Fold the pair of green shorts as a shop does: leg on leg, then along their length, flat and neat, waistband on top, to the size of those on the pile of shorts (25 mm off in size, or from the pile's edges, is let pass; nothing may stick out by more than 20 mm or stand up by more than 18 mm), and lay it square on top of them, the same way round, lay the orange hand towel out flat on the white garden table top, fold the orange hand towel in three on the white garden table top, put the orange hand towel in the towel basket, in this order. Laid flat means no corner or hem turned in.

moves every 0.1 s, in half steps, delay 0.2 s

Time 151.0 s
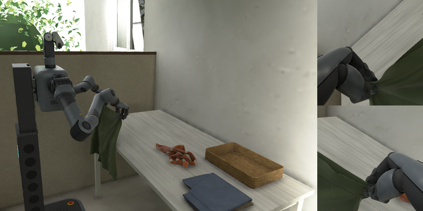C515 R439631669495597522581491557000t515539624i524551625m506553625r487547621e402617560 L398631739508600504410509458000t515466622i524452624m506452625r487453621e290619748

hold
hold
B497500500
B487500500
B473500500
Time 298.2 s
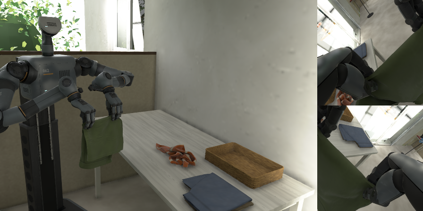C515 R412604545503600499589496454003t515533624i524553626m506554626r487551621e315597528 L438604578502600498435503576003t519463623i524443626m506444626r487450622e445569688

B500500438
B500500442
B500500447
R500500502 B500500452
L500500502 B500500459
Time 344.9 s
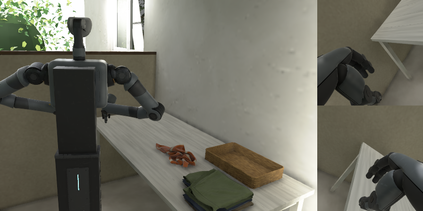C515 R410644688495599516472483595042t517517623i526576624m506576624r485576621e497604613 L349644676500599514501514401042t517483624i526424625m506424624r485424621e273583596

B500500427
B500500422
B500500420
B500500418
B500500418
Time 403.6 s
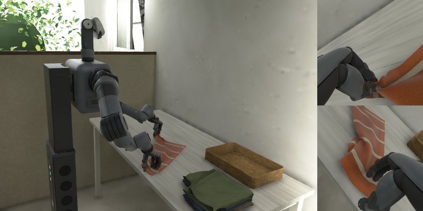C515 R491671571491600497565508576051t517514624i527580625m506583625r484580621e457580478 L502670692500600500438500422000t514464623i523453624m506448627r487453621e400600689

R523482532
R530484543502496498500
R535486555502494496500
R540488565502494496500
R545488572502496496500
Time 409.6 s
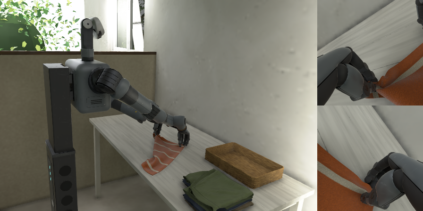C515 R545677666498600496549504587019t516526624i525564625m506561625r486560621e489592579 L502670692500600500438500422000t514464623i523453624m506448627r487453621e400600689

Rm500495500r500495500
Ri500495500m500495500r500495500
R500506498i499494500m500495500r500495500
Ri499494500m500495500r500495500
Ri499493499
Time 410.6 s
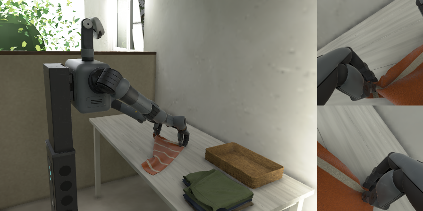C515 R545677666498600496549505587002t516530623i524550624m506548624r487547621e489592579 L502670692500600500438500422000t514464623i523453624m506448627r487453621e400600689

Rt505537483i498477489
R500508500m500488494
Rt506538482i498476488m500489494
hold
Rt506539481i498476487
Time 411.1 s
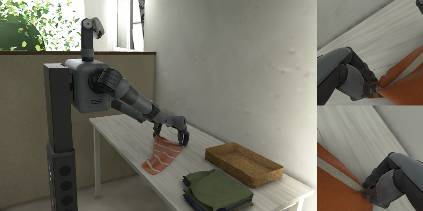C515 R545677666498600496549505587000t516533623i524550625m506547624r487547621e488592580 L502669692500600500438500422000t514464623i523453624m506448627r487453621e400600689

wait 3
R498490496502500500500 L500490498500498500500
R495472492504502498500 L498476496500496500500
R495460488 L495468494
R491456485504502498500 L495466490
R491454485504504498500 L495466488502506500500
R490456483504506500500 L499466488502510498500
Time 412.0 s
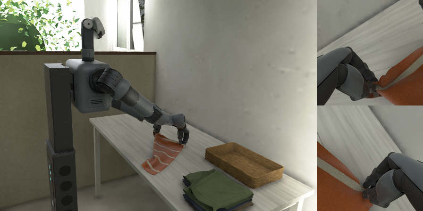C515 R544672665499600498550503587000t516533623i524550625m506547625r487547621e492594570 L502665691500600500439500421000t514464623i523453624m506448627r487453621e399600690

R492458477504508500500 L504464484502512498500
R493460469502512498500 L510464479502512498500e503486512
R496458460502514498500 L512462475502512500500
R496460456502512500500 L512462473502512500500
R496462452502512500500 L510462473502512498500
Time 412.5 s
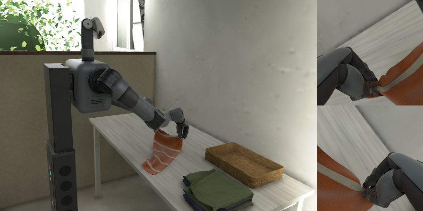C515 R542659659501600501556499583000t516533623i524550625m506547625r487547621e495597555 L502655687502600502433503426000t514464623i523453624m506448627r487453621e397597693

R493460450502514498500e503498443 L508462473500514498500
R491458451502514498500 L506460477502514498500
R488460455502514500500 L502460482502512498500
R484460461502514500500 L497460484502510498500
R481458466502512498500 L495458484500510498500
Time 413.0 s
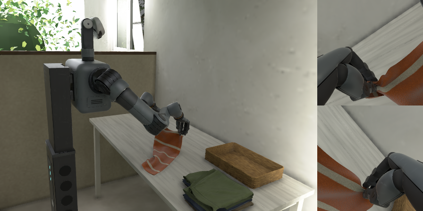C515 R541647646503600503566495575000t516534623i524550625m506547625r487547621e496597539 L505643680504600503424505435000t514464623i523453624m506448627r487453621e399594695

R477456470500510498500 L493460485500508498500e497484514
R475456472500510498500 L491460485502508498500
R475456472500510498500 L491460485502508498500
R475458472500510500500 L489460485500508500500
R475458472502510500500 L486462483500508500500
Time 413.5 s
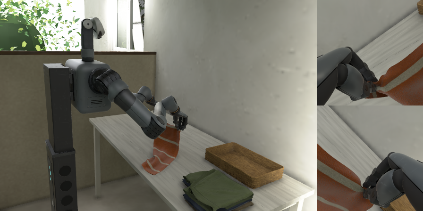C515 R536634636505600505574493567000t515534623i524550625m506548625r487547621e494598529 L503632676506600504419507442000t514464623i523453624m506448627r487453621e398591698

R473458474502510498500 L487462485502506498500
R474460476500510498500e500492482 L487464485502506498500
R476462476500508500500m500488493 L487466485500508498500
R476462478500508500500 L487468485500508500500
R474464478500508498500 L485468487502506500500
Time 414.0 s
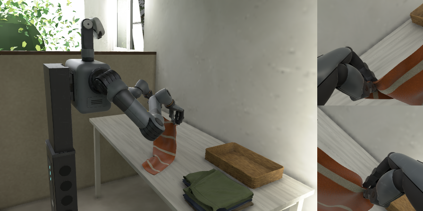C515 R528622629507600506580491559000t515534623i524550625m506548625r487547621e493597523 L500621671508600505415509448000t514464623i523453624m506448627r487453621e396588700

R476466480500508498500 L485470487502504498500
R480472482500506500500 L487474489500504498500
R487484489500504500500 L491486495500504500500e497488506
L498496498
hold
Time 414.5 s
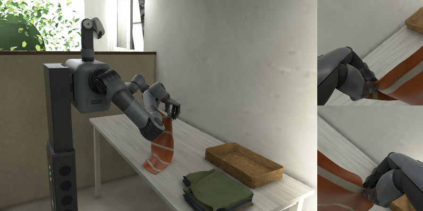C515 R522612623509599506584489553000t515534623i524550625m506548625r487547621e492596520 L496612668510599505413511453000t514464623i523453624m506448627r487453621e395585702

hold
hold
hold
R498500500
hold
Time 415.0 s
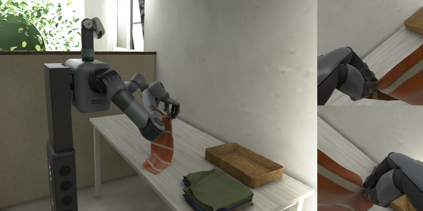C515 R522612623509599506584489553000t515534623i524550625m506548625r487547621e492596520 L496611668509599505412510453000t514464623i523453624m506448627r487453621e395584702

hold
hold
hold
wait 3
B497500500
B489500500
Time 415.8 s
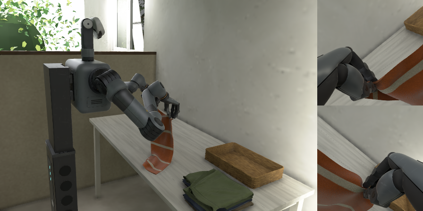C515 R521612623509599506584489553000t515534623i524550625m506548625r487547621e492596520 L496611667509599505412510453000t514464623i523453624m506448627r487453621e395584702

B479500500
B469500500
B460500500
B451500500
B444500499
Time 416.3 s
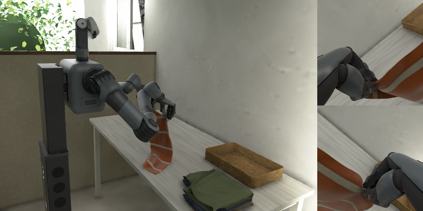C515 R513612618509599505584490553000t515534623i524550625m506548625r487547621e485596516 L488611662509599505412510453000t514464623i523453624m506448627r487453621e387584698

L496500498 B440500499
B436500499
B435500500
B434500500
B435500500
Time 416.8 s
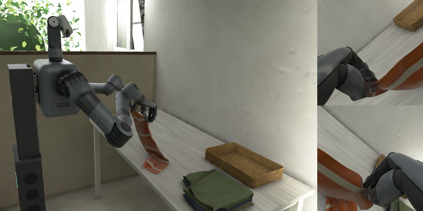C515 R484612600509599506584489553000t515534623i524550625m506548625r487547621e458596500 L459611645509599505412510454000t514464623i523453624m506448627r487453621e361584682

B440500499
B445500499
B451500500
B459500500
B467500500
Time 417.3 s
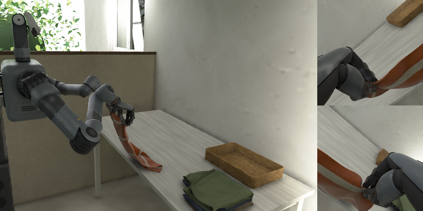C515 R455611583509599506584489552000t515534623i524550625m506548625r487547621e428596482 L430611628510599505412511454000t514464623i523453624m506448627r487453621e331584664

B477500500
B487500500
hold
hold
hold
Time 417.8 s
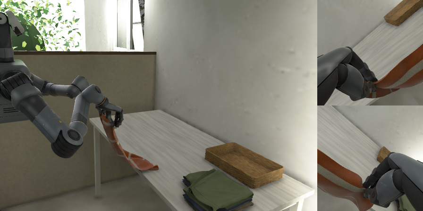C515 R443611576509599506584489552000t515534623i524550625m506548625r487547621e414596474 L418611621510599505412511454000t514464623i523453624m506448627r487453621e317584656

hold
hold
hold
hold
hold
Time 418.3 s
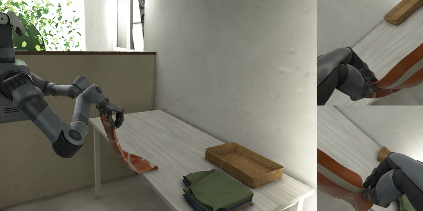C515 R444611576509599506584489552000t515534623i524550625m506548625r487547621e414596474 L419611621509599505412510454000t514464623i523453624m506448627r487453621e317584656

hold
hold
hold
hold
hold
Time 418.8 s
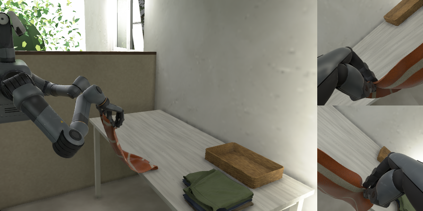C515 R444612576509599506584489552000t515534623i524550625m506548625r487547621e414596474 L419611621509599505412510454000t514464623i523453624m506448627r487453621e317584656

R498522498 L498522500
R496542496498500502500 L494544499498500502500
R496552496 L492554499
R496556496498500502500 L494556499498500502500
R496560498498500504500 L494560499
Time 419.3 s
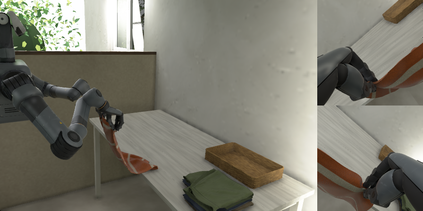C515 R444617576508600505585490553000t515534623i524550625m506548625r487547621e413597473 L418617621508600504412509454000t514464623i523453624m506448627r487453621e316586656

R500564498 L496564500500500502500
R500564500498500502500 L498566502498500504500e493512493
R498566500498500504500 L498568500e495512492
R500566500498500504500 L500566502498500502500
R502566500498500502500e492508501 L500566504498500504500
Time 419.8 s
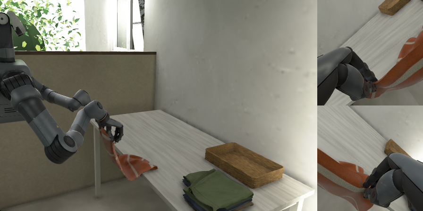C515 R443634575505600503585494553000t515534623i524550625m506548625r487547621e408601471 L417634621505600503412506453000t514464623i523453624m506448627r487453621e313590653

R504566502498500502500 L502566504498500504500
R509564505498500504500 L507564505498500502500
R509562505 L509562507498500502500
R509556505498500502500 L509558507498500502500
R509552505498500502500 L509552507498500502500
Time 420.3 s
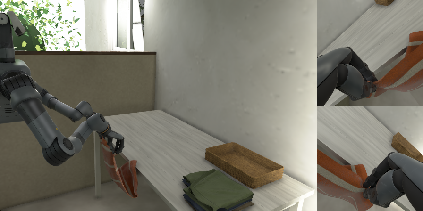C515 R444652576502600501585498553000t515534623i524550625m506548625r487547621e406604473 L418652622502600501412502453000t514464623i523453624m506448627r487453621e313595650

R509544507 L507544507498500502500e511506493
R504528504500500502500 L504528504
hold
hold
hold
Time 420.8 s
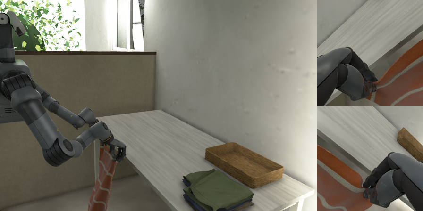C515 R446663577500600500585500553000t515534623i524550625m506548625r487547621e404606476 L420663624500600500412500453000t514464623i523453624m506448627r487453621e315598647

hold
hold
R502502500
hold
R502500500
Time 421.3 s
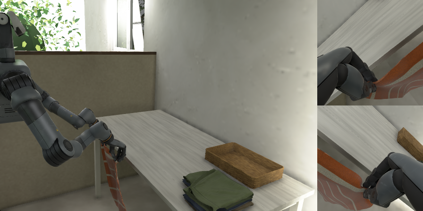C515 R446663577500600500585500553000t515534623i524550625m506548625r487547621e404606476 L420663624500600500412500453000t514464623i523453624m506448627r487453621e315598647

hold
hold
hold
hold
hold
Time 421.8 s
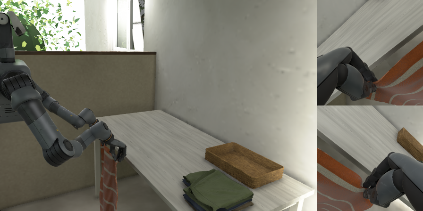C515 R446662577500600500585500553000t515534623i524550625m506548625r487547621e404606476 L419662624500600500412500453000t514464623i523453624m506448627r487453621e315598647

hold
hold
hold
hold
hold
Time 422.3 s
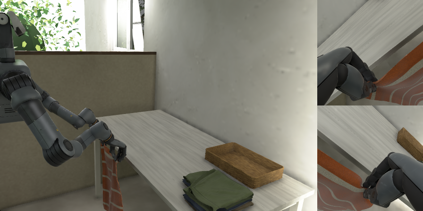C515 R446663577500600500585500553000t515534623i524550625m506548625r487547621e404606476 L419662624500600500412500453000t514464623i523453624m506448627r487453621e315598647

hold
hold
hold
hold
hold
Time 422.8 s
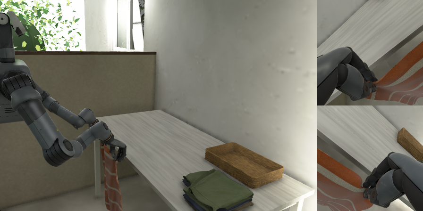C515 R446663577500600500585500553000t515534623i524550625m506548625r487547621e404606476 L419662624500600500412500453000t514464623i523453624m506448627r487453621e315598647

hold
hold
hold
hold
hold
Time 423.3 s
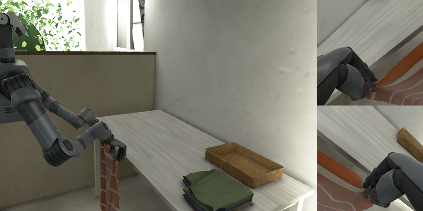C515 R446663577500600500585500553000t515534623i524550625m506548625r487547621e404606476 L419662624500600500412500453000t514464623i523453624m506448627r487453621e315598647

hold
hold
hold
hold
hold
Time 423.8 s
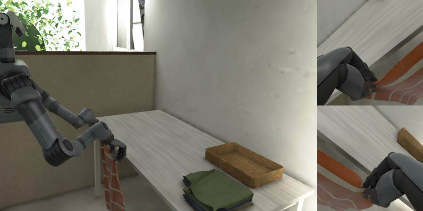C515 R446663577500600500585500553000t515534623i524550625m506548625r487547621e404606476 L419662624500600500412500453000t514464623i523453624m506448627r487453621e315598647

hold
hold
hold
hold
hold
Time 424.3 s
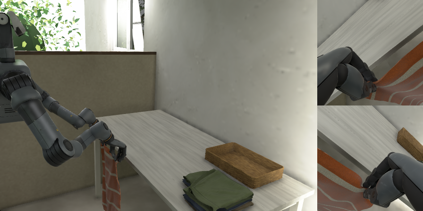C515 R446663577500600500585500553000t515534623i524550625m506548625r487547621e404606476 L419662624500600500412500453000t514464623i523453624m506448627r487453621e315598647

hold
hold
hold
hold
hold
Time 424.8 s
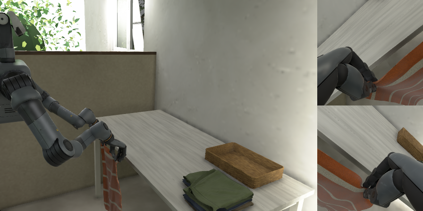C515 R446663577500600500585500553000t515534623i524550625m506548625r487547621e404606476 L419662624500600500412500453000t514464623i523453624m506448627r487453621e315598647

hold
hold
hold
hold
hold
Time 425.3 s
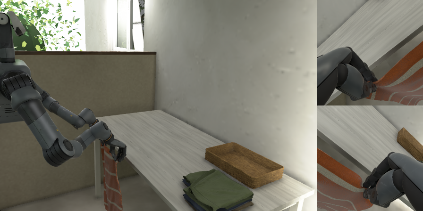C515 R446663577500600500585500553000t515534623i524550625m506548625r487547621e404606476 L419662624500600500412500453000t514464623i523453624m506448627r487453621e315598647

hold
hold
hold
hold
hold
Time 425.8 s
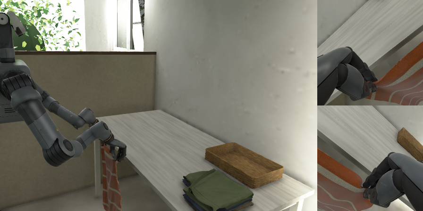C515 R446663577500600500585500553000t515534623i524550625m506548625r487547621e404606476 L419662624500600500412500453000t514464623i523453624m506448627r487453621e315598647

hold
hold
hold
hold
hold
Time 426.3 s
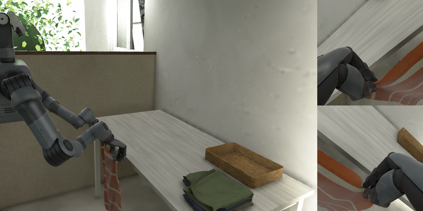C515 R446663577500600500585500553000t515534623i524550625m506548625r487547621e404606476 L419662624500600500412500453000t514464623i523453624m506448627r487453621e315598647

hold
hold
hold
hold
hold
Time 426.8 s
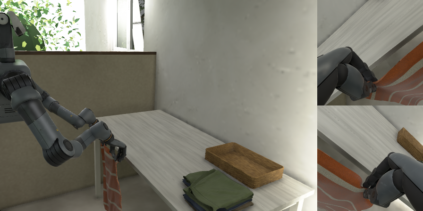C515 R446663577500600500585500553000t515534623i524550625m506548625r487547621e404606476 L419662624500600500412500453000t514464623i523453624m506448627r487453621e315598647

hold
R506508503498500500500 L507508505500500502500
R515514507498500502500 L513514511
R519518508498500502500 L517518512498500502500
R521518510498500502500 L519520514498500504500
R519518508498500504500 L519518514498500504500
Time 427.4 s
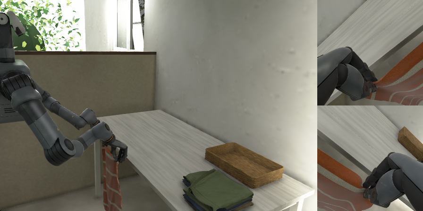C515 R448664578499600499585501553000t515534623i524550625m506548625r487547621e405606477 L421664625499600500412499453000t514464623i523453624m506448627r487453621e316598646

R517514506 L515514511
R511508505 L509508505
hold
R498502498498500500500
hold
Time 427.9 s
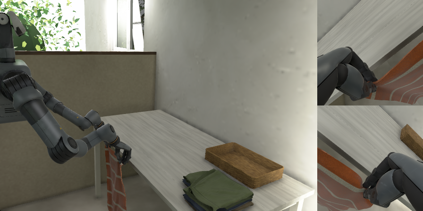C515 R453668580497600498585503553000t515534623i524550625m506548625r487547621e406606482 L425668628497600499412497453000t514464623i523453624m506448627r487453621e321599645

hold
hold
hold
hold
hold
